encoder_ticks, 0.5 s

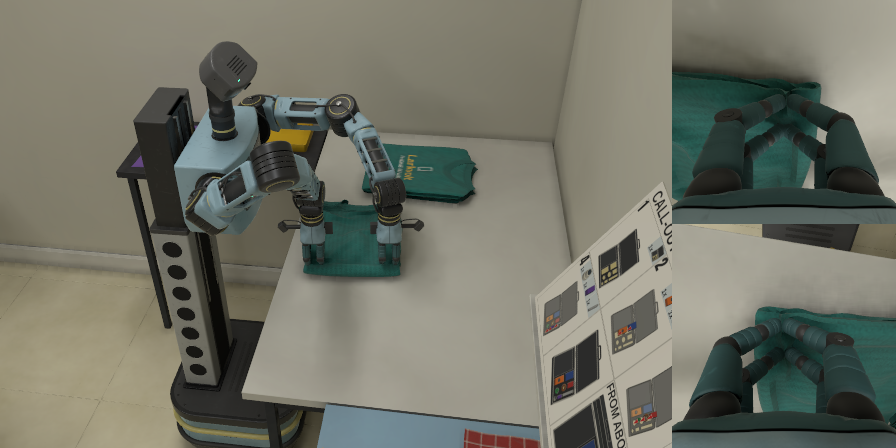R joints 139 20 -137 138 -69 43 173, 292 -95 33, 0 0 -100, -12 99 0, 0, tips 19 -9 129, 19 6 128, -19 8 129, -19 -7 129. L joints 101 -5 -112 65 -70 75 -18, 491 -71 33, 0 0 -100, 13 -99 0, 0, tips 19 10 129, 19 -6 128, -19 -5 128, -19 5 128. Torso joints 595. Base. Camera 587 -1518 1270, -13 78 -61, 99 14 -3
3631,2271,493,3620,1264,2536,4014,0,19,-9,129,19,6,128,-19,8,129,-19,-7,129,3197,1992,777,2785,1251,2896,1847,0,19,10,129,19,-6,128,-19,-5,128,-19,5,128,595,0,0,2048

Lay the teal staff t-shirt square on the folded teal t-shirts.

3642,2289,510,3619,1293,2565,3987,0,19,12,117,19,-23,107,-19,-23,107,-19,24,107,3210,1997,786,2791,1257,2908,1848,0,19,-12,116,19,24,107,-19,23,108,-19,-24,107,595,0,0,2048
